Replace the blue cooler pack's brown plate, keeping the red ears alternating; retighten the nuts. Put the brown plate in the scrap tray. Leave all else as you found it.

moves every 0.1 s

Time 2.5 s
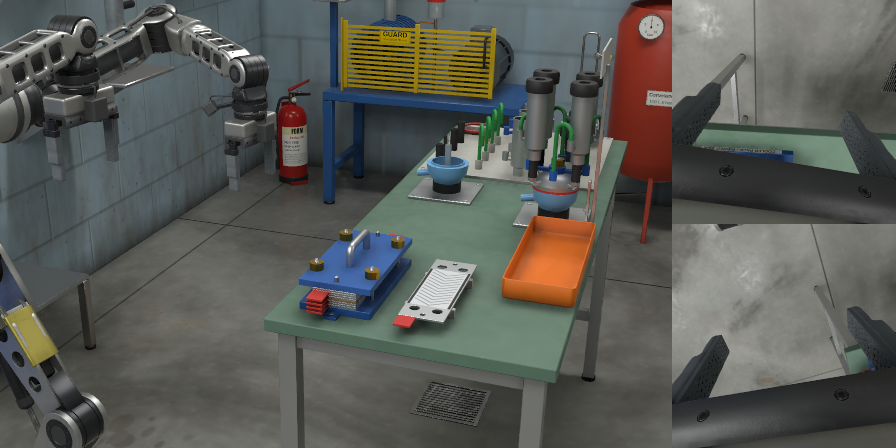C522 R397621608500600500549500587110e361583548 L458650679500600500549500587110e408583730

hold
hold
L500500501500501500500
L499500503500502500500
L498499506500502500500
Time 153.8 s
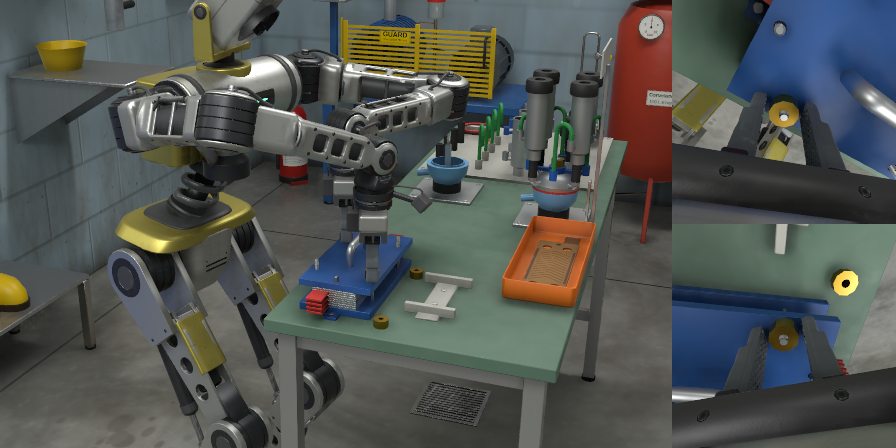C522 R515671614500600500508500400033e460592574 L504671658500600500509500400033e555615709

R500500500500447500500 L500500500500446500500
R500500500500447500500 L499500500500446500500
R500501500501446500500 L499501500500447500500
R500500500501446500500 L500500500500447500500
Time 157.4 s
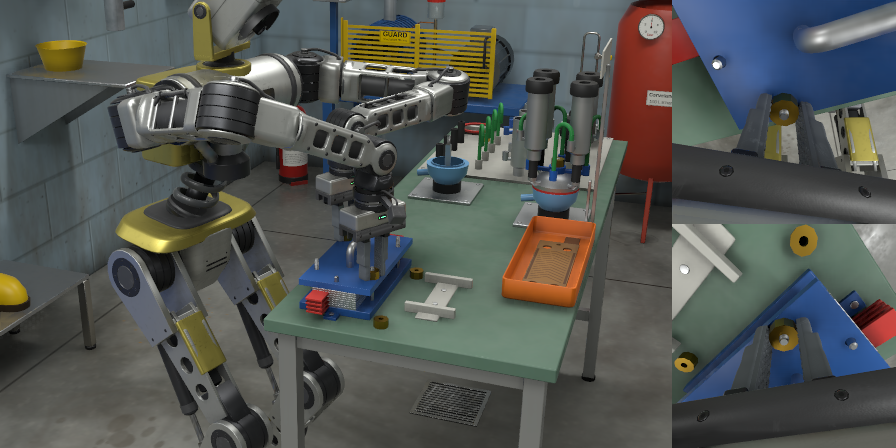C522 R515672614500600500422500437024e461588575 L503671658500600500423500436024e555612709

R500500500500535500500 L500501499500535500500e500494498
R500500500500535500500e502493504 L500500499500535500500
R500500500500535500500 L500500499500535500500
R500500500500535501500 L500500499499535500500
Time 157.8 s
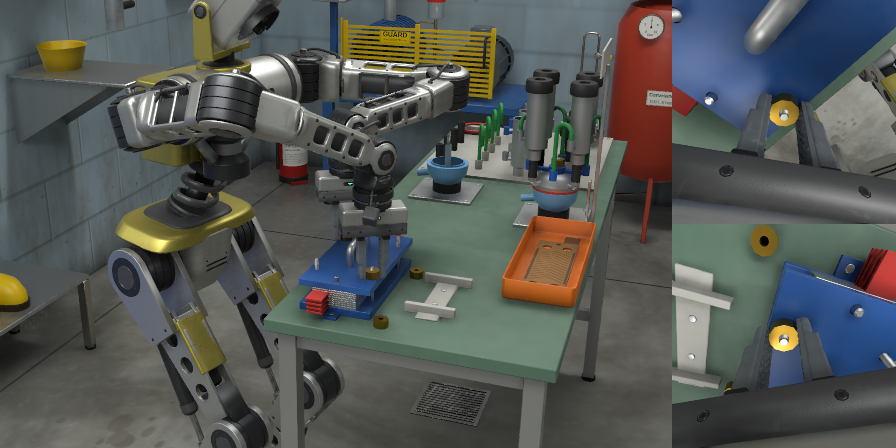C522 R515672614500600500400500490024e461586576 L503671658500600501401500489024e555609708

R500500500500535501500 L500500499499535500500
R500500500500535500500 L500500499500536500500
R500500500500533500512 L500500499500534500512
R500500499500522500500 L500500500500521500500
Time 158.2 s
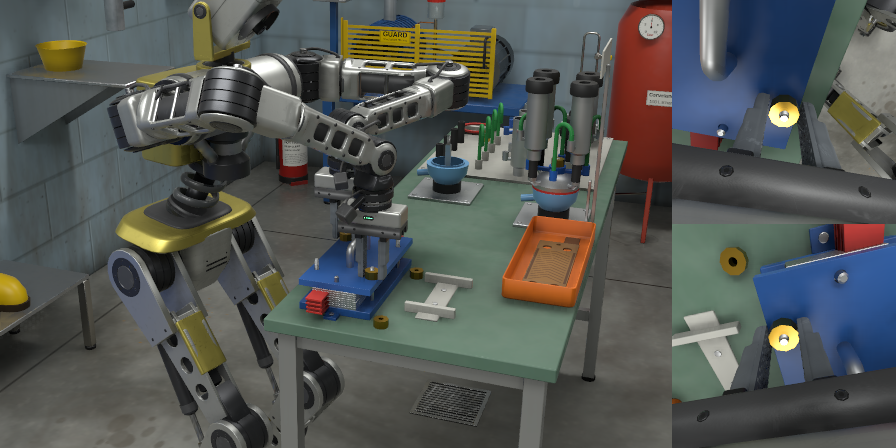C522 R515672614500600500406500534025e462584577 L503671658500600500406500534028e555609708

hold
L500500500500502500500
hold
hold
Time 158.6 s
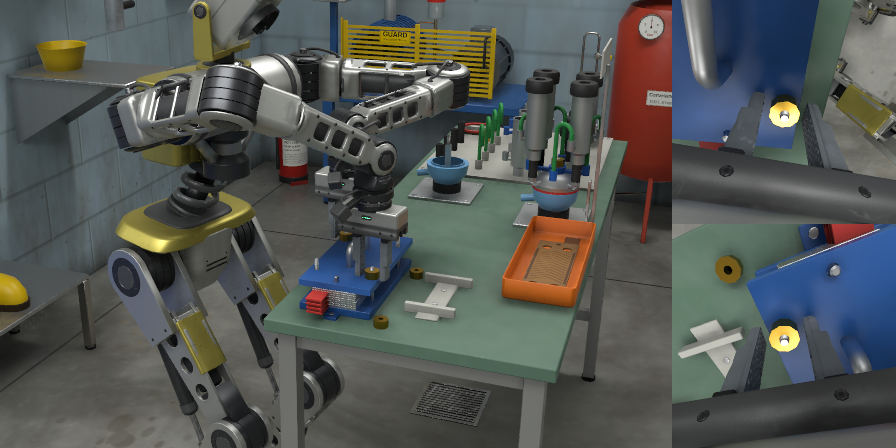C522 R515672614500600500411500546036e462584578 L504671658500600500411500546036e555609708

R500497500 L500497500
R500493500 L500493500
R500487500 L500487500
R500481500500496500500 L501481500500496500500
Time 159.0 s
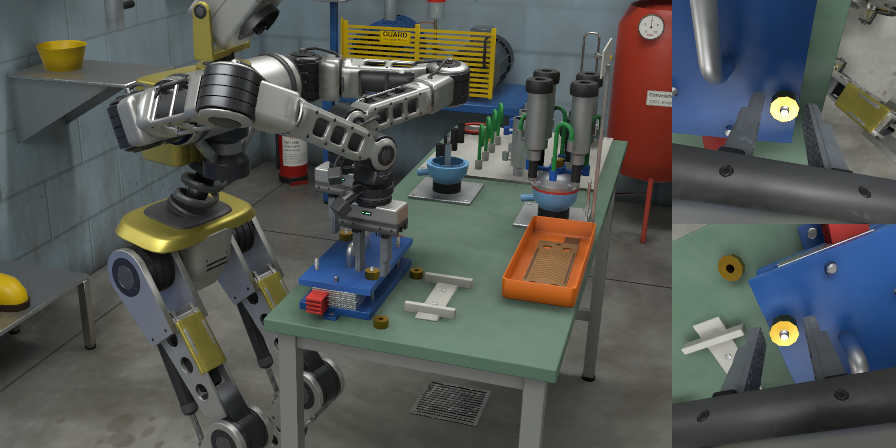C522 R515668614500600500411500546036e461582577 L504668658500600500411500546036e555607708

R500476500500477501500 L505473499500476500500
R501475498500456501500 L512470496500456500500e500480508
R502482490500447500500 L526481490500447500500
R503490482500445500500 L539495485500444500500
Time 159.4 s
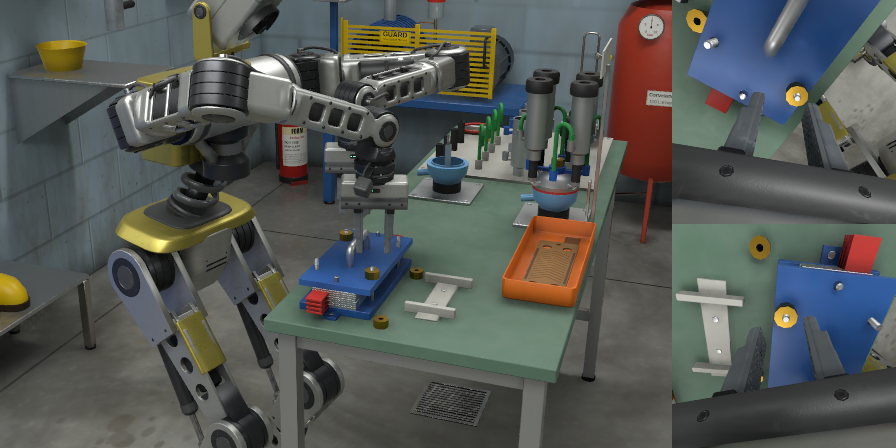C522 R515659612500600500400500492036e457581575 L510657656500600500400500491036e555600712

R504497477500444500500e492510490 L546502483500444500500
R505502473500444500500e492511490 L547503483500445500500
R504503473501448500500e493512491 L543503484500449500500
R504504476501454500500e494511493 L537504486500456499500
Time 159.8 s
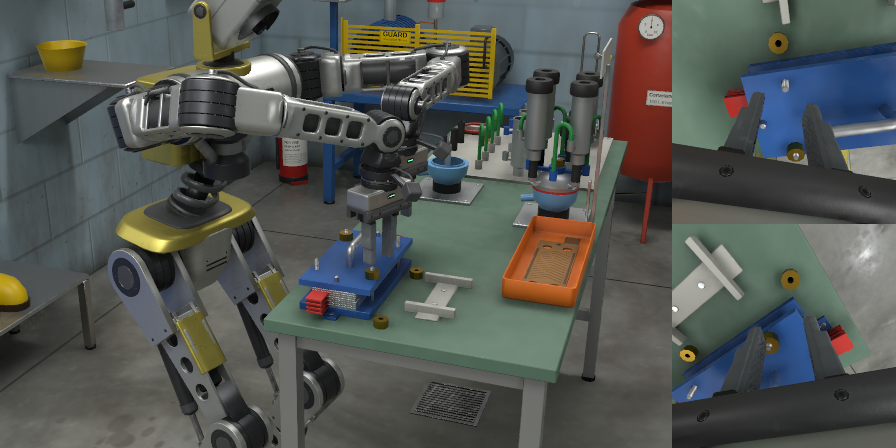C522 R517658601500600500439500421036e454586571 L530658649499600500440500420036e556601716

R502508484500469500500 L524507491500471499500
R501511493499485500500 L511510496500486499500
R500507498 L504507499
R500502500500499500500 L501502499500499500500
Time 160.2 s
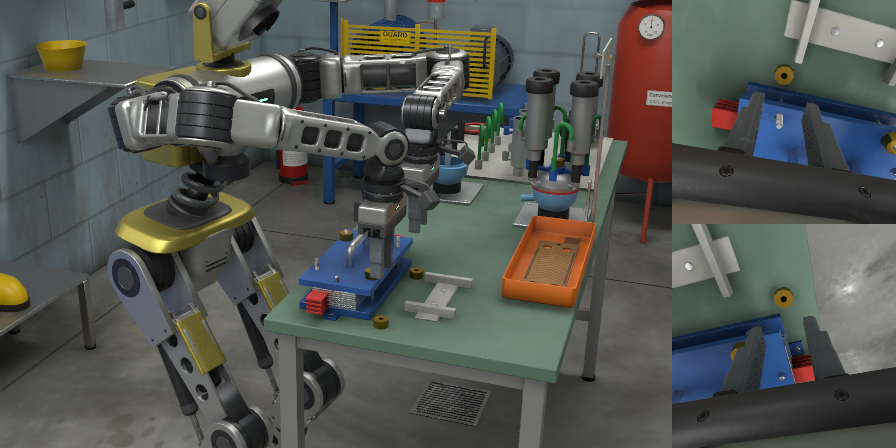C522 R518662596500600500465500406036e454589570 L537662646500600500465500406036e556603716

hold
hold
R500509500500499500500 L499509500500501500500
R500520500500497500500 L499519501500502500500
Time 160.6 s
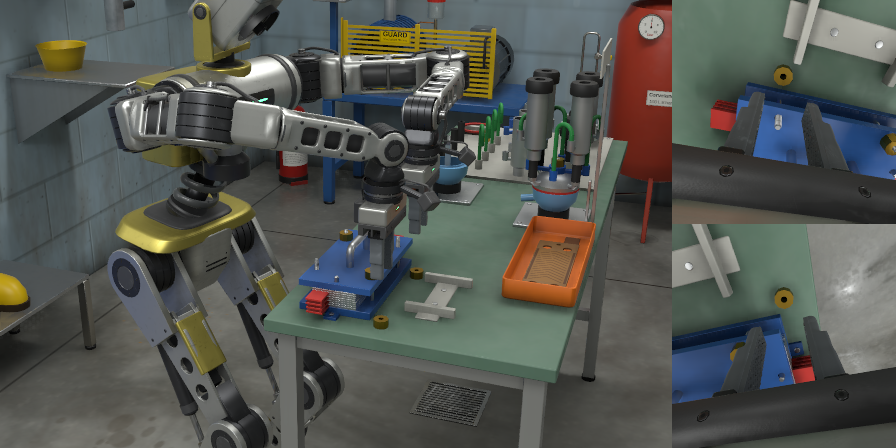C522 R518663596500600500466500406036e454590570 L537663646500600500465500406036e556604715

R500533499500495500500 L500532500500502500500e501512499
R500540500500494499500e503510500 L501541500500502500500e500516498
R501539500500495499500e506520501 L501539500500502500500e498517497
R501531500500497500500 L500531501500502500500
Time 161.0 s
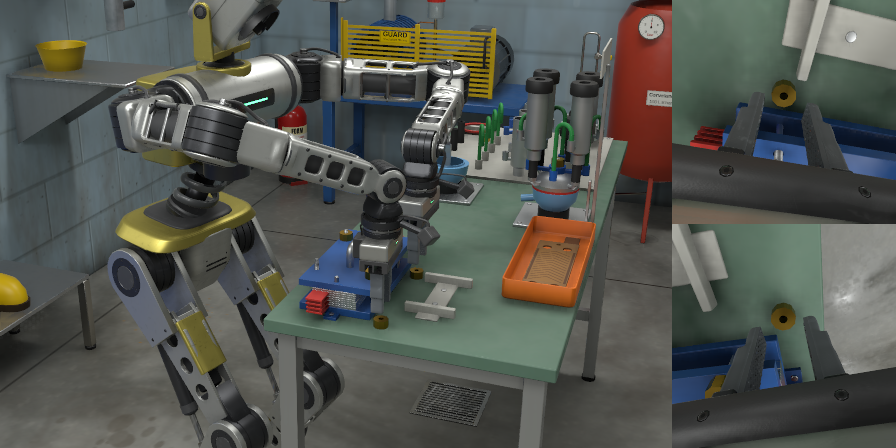C522 R518679596500600500473500404036e457597570 L537679646500600501462500407036e556610714

R500523500 L499522500
R500515499 L500515500
R500507500 L500507500
L500502500
